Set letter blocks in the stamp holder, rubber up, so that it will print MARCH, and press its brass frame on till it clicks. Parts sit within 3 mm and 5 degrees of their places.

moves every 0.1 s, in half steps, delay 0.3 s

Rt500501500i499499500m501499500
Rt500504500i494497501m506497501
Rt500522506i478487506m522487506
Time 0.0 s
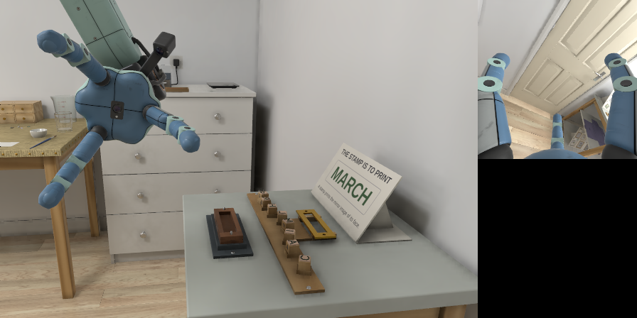C516 R467518332513507401402486486142t500418647i571541647m429541647e417439374

Rt500523505i477487505m523487505
Rt500520503i477487503m523487503
Rt500512500i477487500m523487500
Rt500510499i477487498m523487498
Rt500510498i479488497m521488497
Rt500512496i482489496m518489496
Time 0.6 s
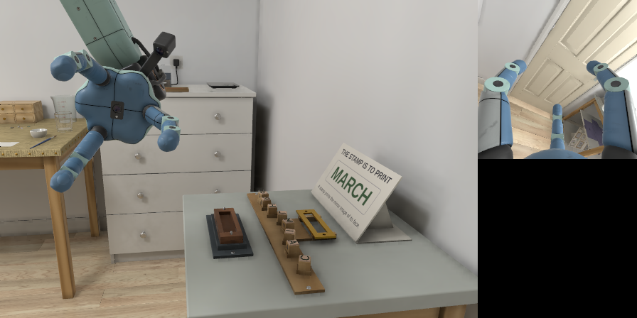C516 R467518332513507401402486486101t500440652i550529652m450529652e417439374

Rt500512496i484491496m516491496
hold
hold
hold
hold
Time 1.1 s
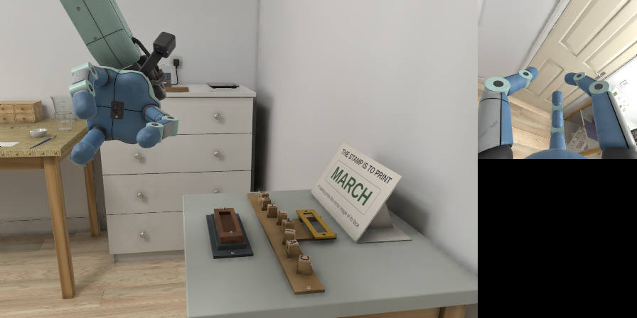C516 R467518332513507401402486486040t500459649i519511649m481511649e417439374

B505502500
B516508500
B530515500
B541520500
B545522500
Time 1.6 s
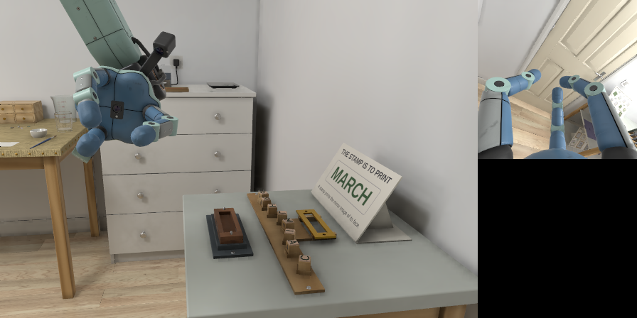C516 R467518332513507401402486486025t500464647i511506647m489506647e418439374

B541521500
B532516500
B518509500
hold
hold
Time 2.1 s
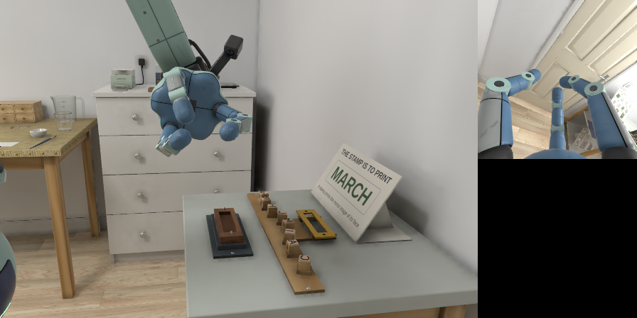C516 R489518341513507401402486486024t500464647i511506647m489506647e439439382

hold
hold
hold
hold
hold
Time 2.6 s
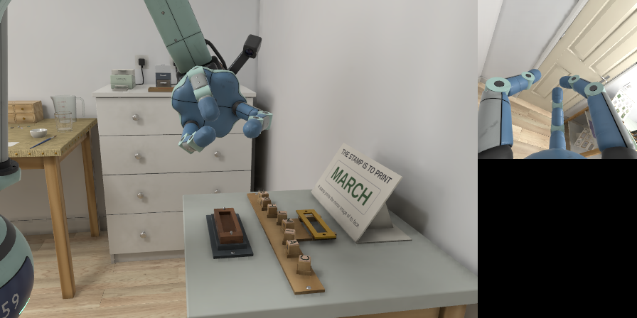C516 R493518342513507401402487486024t500464647i511506647m489506647e443439384

hold
hold
R502506513
R503514527504498497500
R506524547512492491500
